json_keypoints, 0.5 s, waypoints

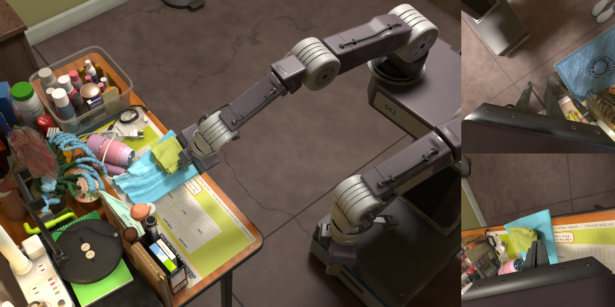R 602 -398 777, 8 -45 -89, 5 89 -45, 2. L 550 60 863, 0 0 -100, 77 64 0, 30. Camera 1012 257 1905, -38 -43 -82, -76 65 0
{"right": {"points": [592.3, -343.8, 883.9, 601.6, -407.3, 781.9, 602.6, -388.0, 772.3]}, "left": {"points": [550.0, 60.4, 983.4, 569.3, 76.7, 863.4, 530.6, 44.3, 863.4]}}

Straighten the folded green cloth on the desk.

{"right": {"points": [592.9, -313.7, 885.5, 599.5, -408.9, 811.9, 600.2, -394.3, 796.2]}, "left": {"points": [549.7, 60.6, 983.5, 569.1, 76.8, 863.5, 530.5, 44.4, 863.5]}}
